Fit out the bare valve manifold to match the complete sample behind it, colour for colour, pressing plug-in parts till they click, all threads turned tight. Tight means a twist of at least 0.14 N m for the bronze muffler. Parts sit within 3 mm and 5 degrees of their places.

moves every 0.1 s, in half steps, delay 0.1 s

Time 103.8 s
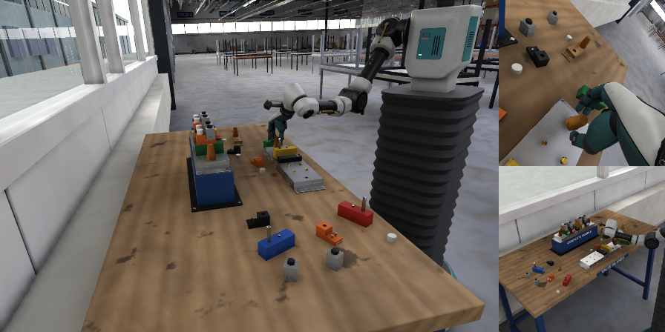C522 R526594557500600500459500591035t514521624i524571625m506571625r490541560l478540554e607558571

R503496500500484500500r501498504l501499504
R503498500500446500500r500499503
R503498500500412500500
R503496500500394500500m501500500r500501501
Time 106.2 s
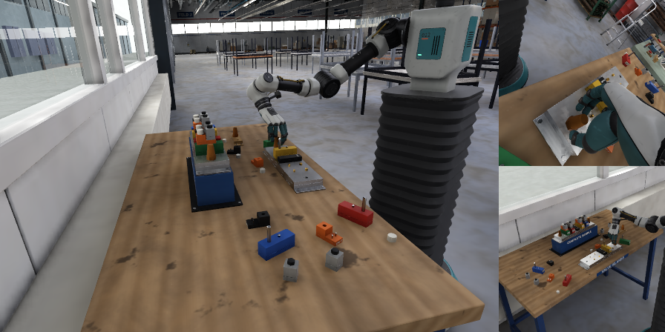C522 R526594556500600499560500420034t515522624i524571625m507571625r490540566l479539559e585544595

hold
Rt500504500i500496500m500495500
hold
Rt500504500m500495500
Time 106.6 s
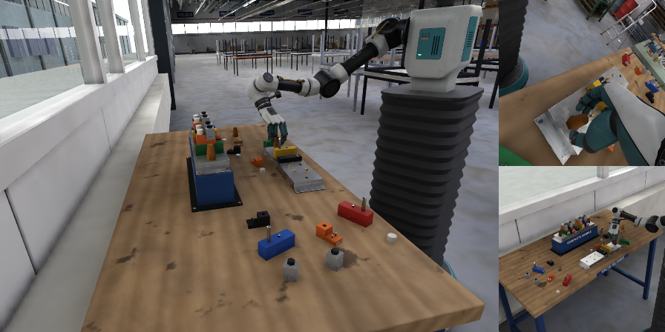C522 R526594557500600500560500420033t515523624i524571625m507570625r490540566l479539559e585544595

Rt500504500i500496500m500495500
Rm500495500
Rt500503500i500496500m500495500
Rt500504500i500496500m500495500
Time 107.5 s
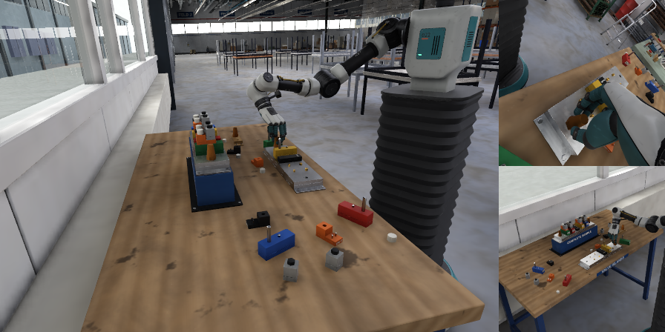C522 R526594556500600500560500420018t515529624i524562625m506562626r490540566l479539559e585544595

R503496500501504502500
R503498500501536502500t501516495i499492498m499491496r500500497
R503496500500572500500m499490496r500500497l500500498
R504496502500596500500t501517495r500500497l500500498
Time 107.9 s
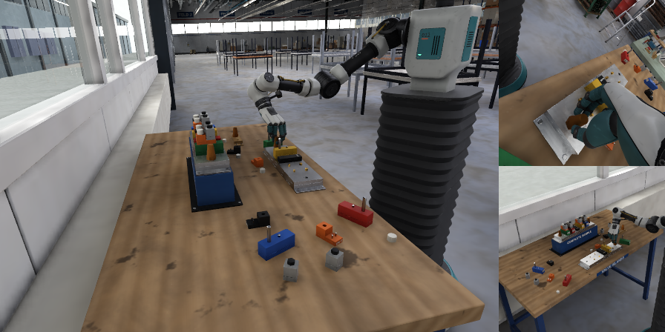C522 R526594556500600501553501415014t516531624i524561625m506561625r490540563l479539557e586546598

R504496502500606500500t502519493i498491497m500489495r500500497l500500498
R503498500500608500500t503521493i498490497m500488495r500500497l501501498
R503498500498608501500t503521492i498490496m500487494l500501498
R503498500498606501500r500501498l500501498
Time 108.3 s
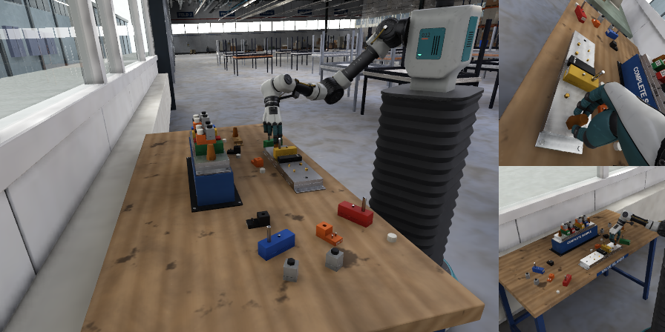C522 R526594557500600501497501400014t515532624i524561625m506561626r491540560l479539554e597555616

R504498499500608500500
R503496498500608500500
R503496498500610500500r499501499l500501499
R502496499502608499500
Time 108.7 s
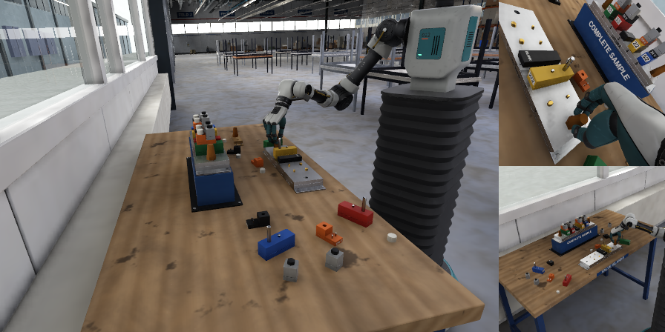C522 R526594557501600500424500434014t515532624i524561625m507561626r491541558l479540552e609564616

R502496499502610499500
R502496499502610499500r500501499
R502496499503610500500
R502496499502610499500
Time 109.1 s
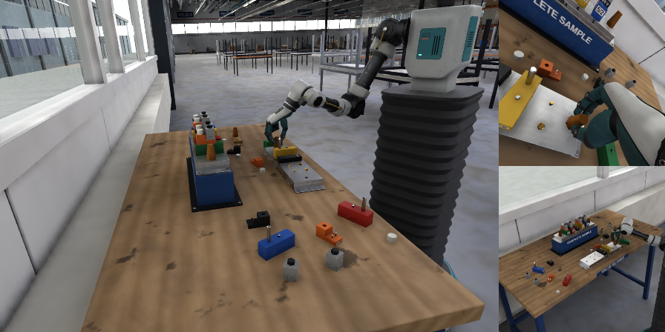C522 R526594557501600498400501502014t515532624i524561625m507561625r490541557l478541551e616570597

R502496499502610499500
R502496499502610499500
R502496499502608499500
R503494500502580499500
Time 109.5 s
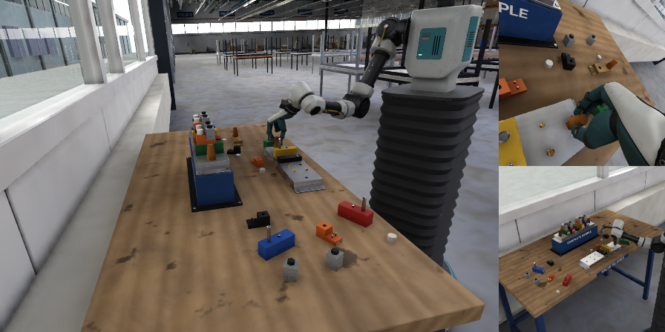C522 R526594557501600498428502570014t515531624i524560625m507561625r490542556l478541551e612565579

R503494500
R503494500500510500500
hold
hold
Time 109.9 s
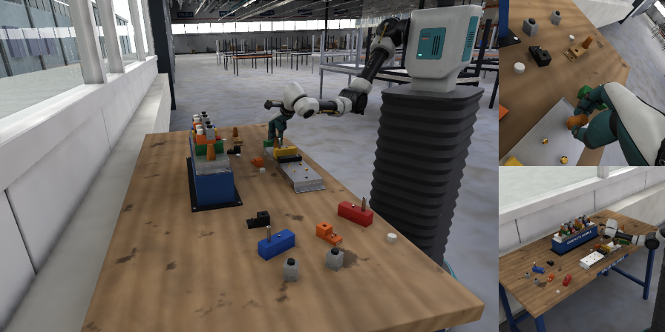C522 R526594557500600499457501590014t515531624i524560625m507561625r490542556l478541551e607559572

hold
Rt504520493i498492498m499488495r500501500
R503494498503498500500t502509498i499497499m499495498
Rt500499500i500501500m500501500r500499500
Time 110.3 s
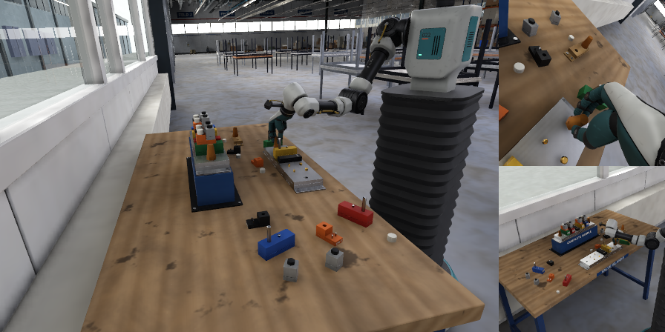C522 R526594557500600499457501590014t515531624i524560625m506561625r490542556l478541551e607559572

R503496498500492500500t499497500i500502500m500503500r500499500
R503496498498458501500t500496500i500504500m501505500
R503498500500420500500t500491500i500509500m500510500r500499502l500499502
R504498502500398500500t500494500m500510499r500499506l500499503
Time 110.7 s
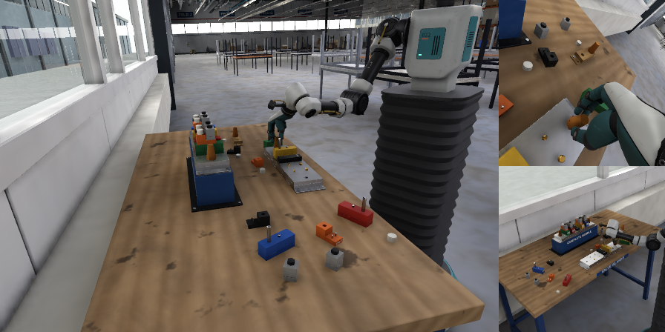C522 R526594556500600499441501581022t515527624i524564625m507565626r490541556l478541551e609561573

R504496502500394500500m500505500l500499503
R503496500498392501500l501499505
R502496499498392501500r500500502
R502498499500392500500r500500502l501499504
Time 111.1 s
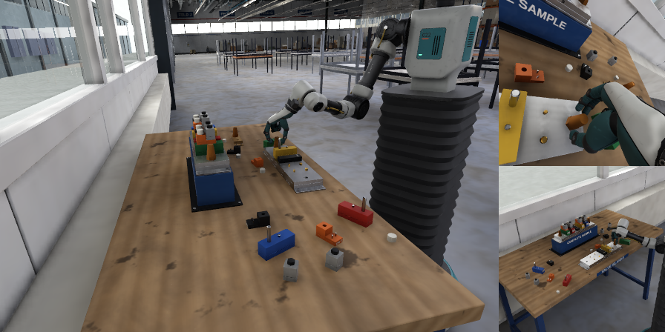C522 R526594557501600500402501521034t515522624i524571625m507572626r490540562l479540556e616569589

R502496499500392500500r500500502l500500502
R503496500497392500500r500500502
R504496499497392500500r500500502l500500501
R504498499499392498500
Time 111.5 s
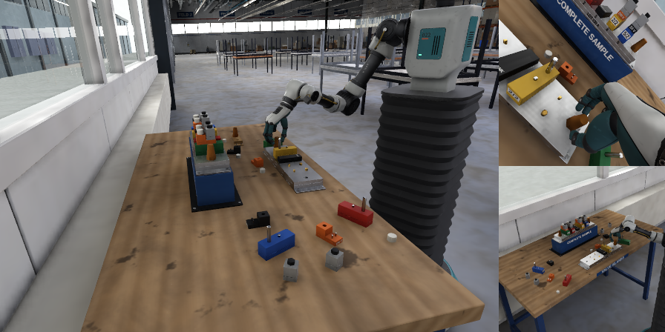C522 R526594557500600501414501449034t515522624i524571625m507572626r490540565l479539559e612568608

R502498499499394498500
R500496500499392498500
R500496500499392498500
R502494499498392497500
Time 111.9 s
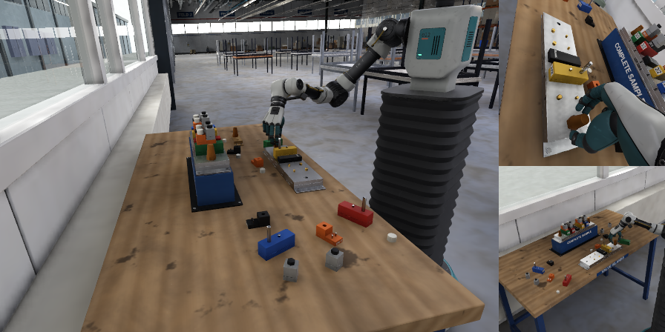C522 R526594557499600502471502404034t515522624i524571625m507572626r490540566l479539560e602559618

R502494499498392497500
R502494499499396498500
R503496498499400498500
R506494498499430498500
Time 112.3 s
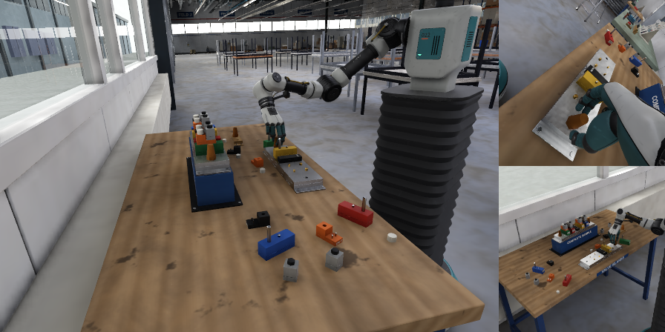C522 R526594557499600501541501409034t515522624i524571625m507572626r490540566l479539560e590550605

hold
R505494504502492499500
hold
hold
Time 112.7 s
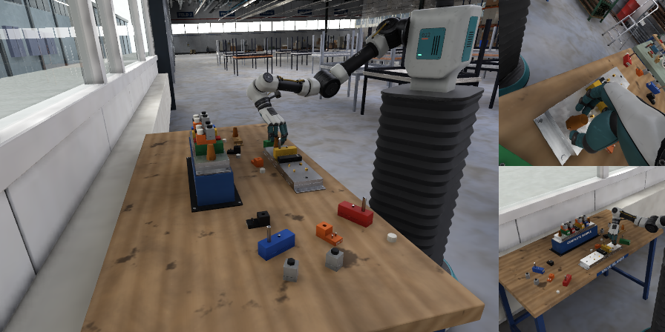C522 R526594557500600500561500421034t515522624i524571625m507572626r490540566l479539560e585544595

R503496498
hold
Rt500503500i500497500m500496500
Rt500505500i500496500m500494500
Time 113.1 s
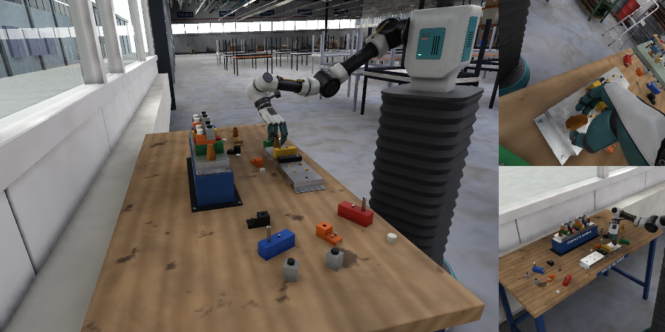C522 R526594556500600500561500421034t515522624i524571625m507572626r490540566l479539560e585543594

Ri500496500m500494500
Rt500504500i500496500m500494499
Rt500504500i500496500m500494499
Rt500504500i500496500m500495500
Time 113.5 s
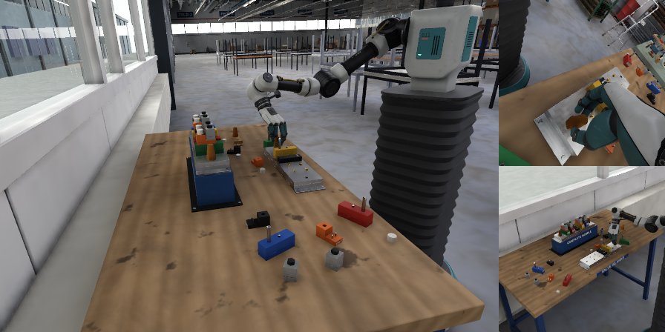C522 R526594556500600500561500421022t515528624i524566625m507564625r490540566l479539560e585543594

Rt500504500i500496500m500496500
Rt500499500i500496500m500501500
Ri500496500
hold
Rt501509498i499498499m499495499r500500499l500500499
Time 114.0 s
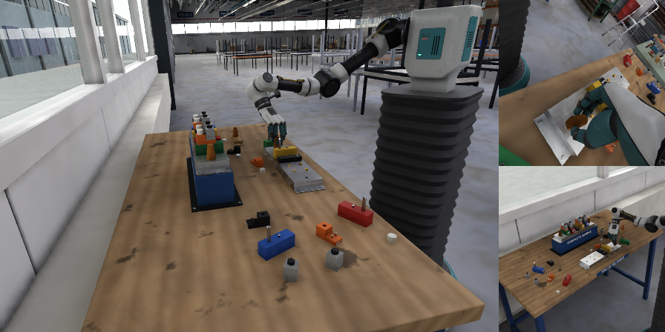C522 R526594556500600500561500421019t515528625i524561626m507562625r490540566l479539560e585543594

Rt501515496i498495498m499492498r500500497l500500497
R503498500501502502500t501512497i499496498m500494498l501500497
R503498500501530502500t501512497i499494498m500495498r500500497
R503498500501568502500t501515496i499493498m500493497r500500497l501501497
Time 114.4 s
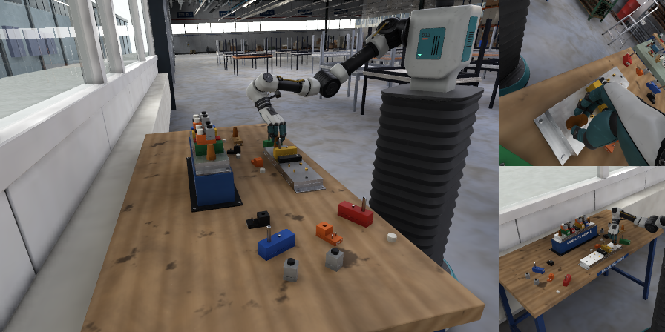C522 R526594556500600501559501420015t515530624i524561625m506560625r490540563l479539557e585543594

R504496502500594500500t501517495i498492498m499492497
R504498502498604501500t502519494i498491497m499491496r500500497l500500498
R503498500498608501500t503521493i498490496m499489495r500500497l500500498
R504498499500610500500i498489496l500500498
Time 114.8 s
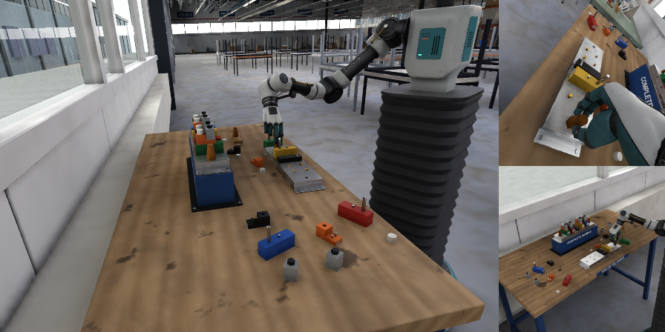C522 R526594557500600501501501400014t514531624i523561625m506561625r491540560l479540554e593553611

R503498498500608500500r499501498l500501498
R503498498501608502500
R503496498501608502500
R503496498501610502500m500489495r500501499l500501499
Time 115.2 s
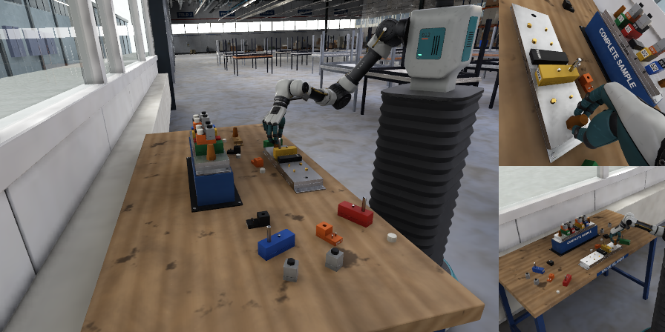C522 R526594556501600501434501425014t514532624i523560625m506561625r490541557l479541552e605562617

R503496500501610502500
R503496500501610502500
R504496499501610502500r500501499
R503496498501610502500
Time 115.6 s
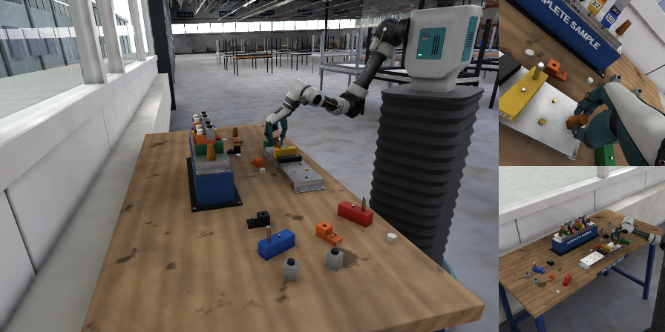C522 R526594557501600500400501490014t514531624i523560625m506561625r490542557l478541551e615569602

R503496498502610499500
R503496498502608499500
R503496498502610499500
R504496499503610500500
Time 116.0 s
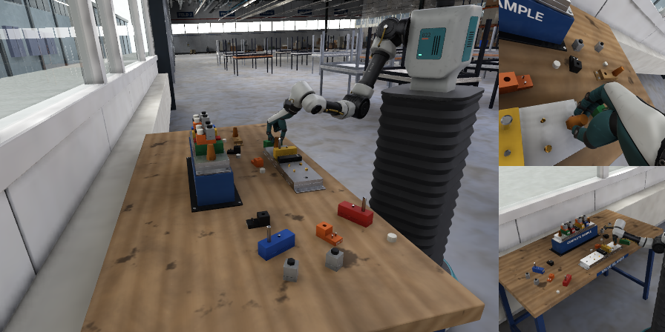C522 R526594557501600499420501560014t514532624i523560625m506561625r490542556l478542551e614567583

R504496499503584500500
R504496499501544502500
hold
Rt503514496i499493498m500491496r500501499
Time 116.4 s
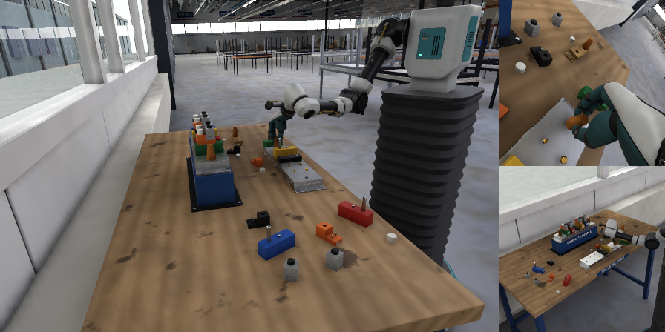C522 R526594556500600500456500590014t514532624i523560625m506561625r490542556l478542551e608559572

hold
Rt502510497i499495498m500494497
Rt500503499i500498499m500498499r500499500
R502496499500502500500t499499500i500501500m500501500
Rt500497500i500503500m500503500
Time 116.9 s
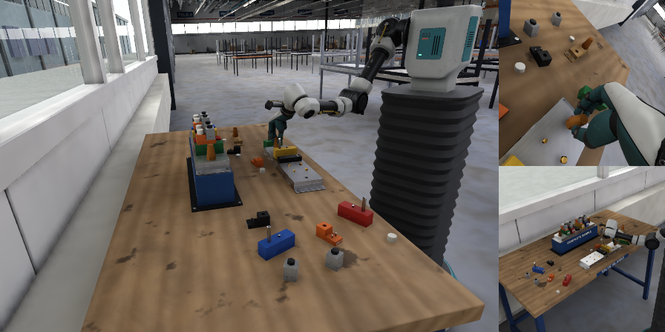C522 R526594556500600500456500590015t514531624i524561625m506561625r490543556l478542551e608559572

R502498499500492500500t500495500i499505500m500506500r500500501
R502498499500456500500t501491500i500510500m500510500r500500503l501498503
R503498500500418500500t501494500i500507500r500499503l500498505
R504496502500398500500m500504500r500498506l500498504
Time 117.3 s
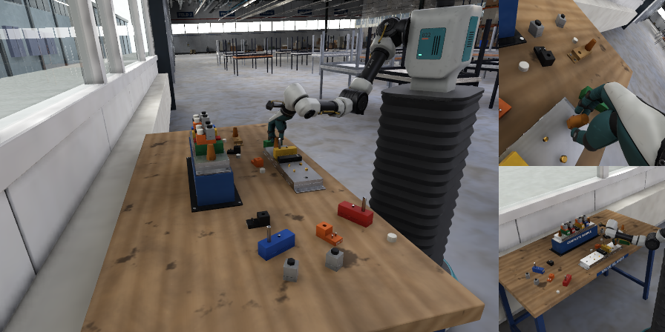C522 R526594556501600500447501585027t514525624i523567625m506568625r490542557l479541552e609561573

R504496502500392500500r500500504
R503496500498392501500r500500503l501500502
R503496500498392501500r500500502
R502496499498392501500l500500502
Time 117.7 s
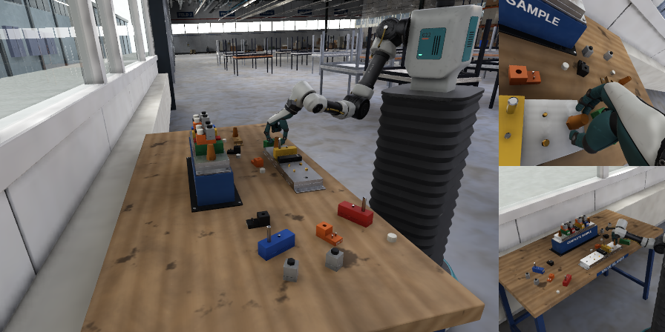C522 R526594556501600500407501538034t515522624i524571625m506572625r490541562l478539556e616569588

R502496499498392501500r500500502l500500502
R502496499500392500500r500500502
R503496500499394498500l500500502
R502496499499394498500
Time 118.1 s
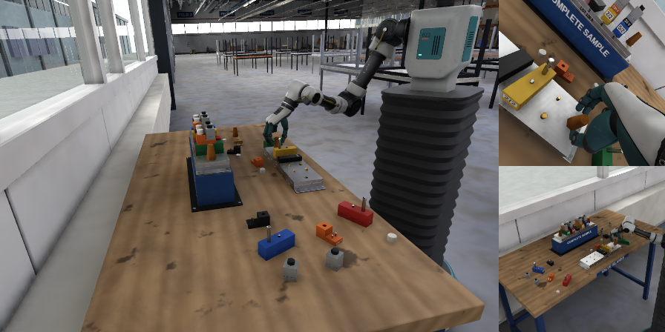C522 R526595556500600502410501457034t515522624i524571625m506572625r490541565l479539559e613568608

R503496500497392500500
R502494499497392500500
R500494500499392498500
R500496500499392498500
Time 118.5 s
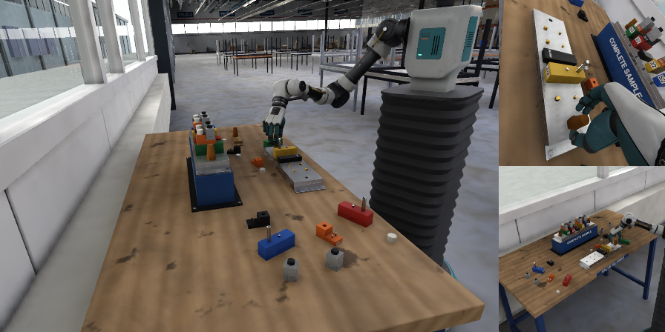C522 R527595556499600502462501407034t515522624i524571625m506572625r490541566l478539560e602559618

R502496499499394498500
R502494499499396498500
R503494498499404498500
R504494499500434497500
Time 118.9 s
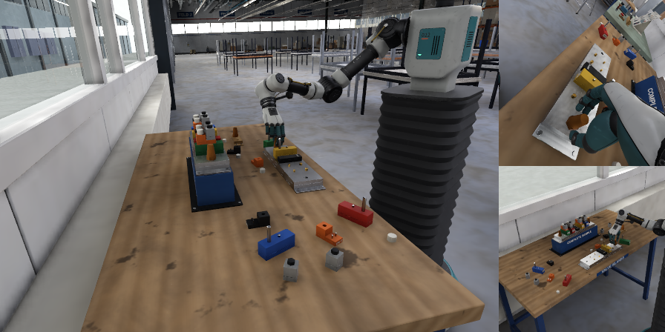C522 R526595556499600501533501406034t515522624i524571625m506572625r490541566l478539560e590550605

R506494501502470499500
hold
hold
hold
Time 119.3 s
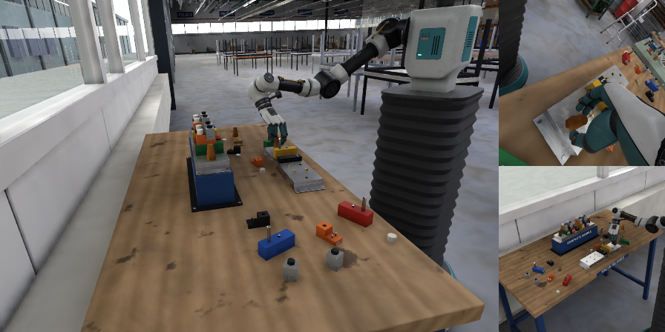C522 R526594556499600500559501419034t515522624i524571625m506572625r490541566l478539560e585545596

R503496498
hold
R504496495
hold
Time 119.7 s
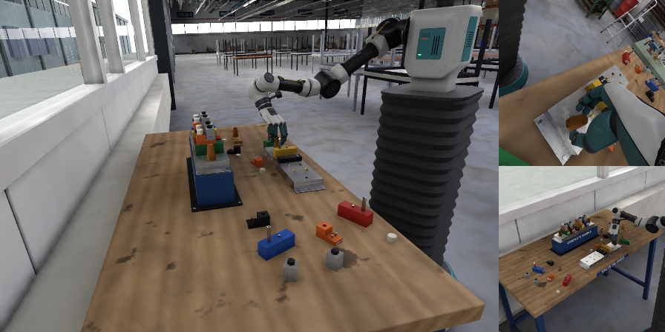C522 R526594556499600501559501419034t515522624i524571625m506572625r490541566l478539560e585544595

hold
hold
Rt500505500i500496500m500495500
hold
Ri500496500m500495500
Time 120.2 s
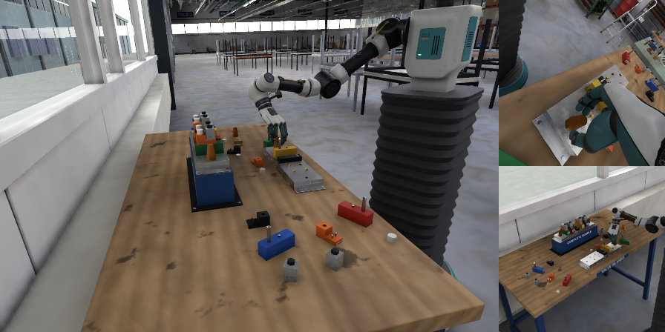C522 R526594556499600501559501419032t515523624i524570625m506571625r490541566l478539560e585544595

Rt500504500i500496500m500495500
Ri500496500m500495500
Rt500501500i500496500m500495500
Rt500499500i500496500m500495500
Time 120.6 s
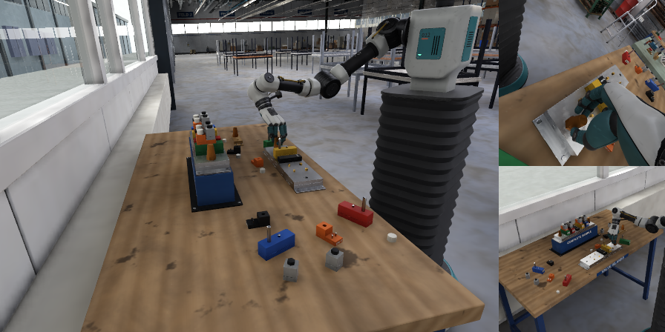C522 R526594556499600501559501419022t515528624i524565625m506564625r490541566l478539560e585544595

Ri500496500m500495500
Rt500499500i500496500m500496500
Ri500495500m500499500
Rt500506499i500498499m500498498
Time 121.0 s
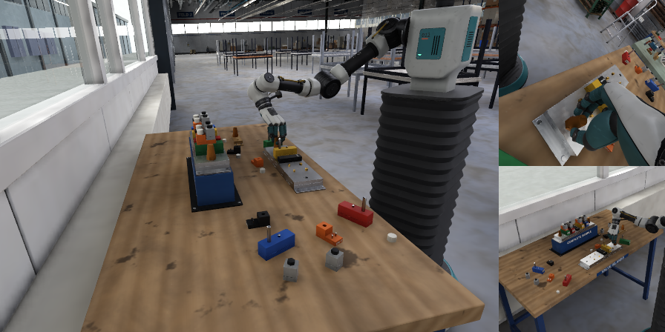C522 R526594556499600501559501419018t515526624i524560626m506558626r490541566l478539560e585544595

Rt501514497i499495498m499494497r500500498l501500498
Rt502522493i498491496m499490495r500500497
Rt502520494l501500497
R503496500500516500500t501514496i498493497m500493497r499500497l501500497
R503498500500552500500r499500497
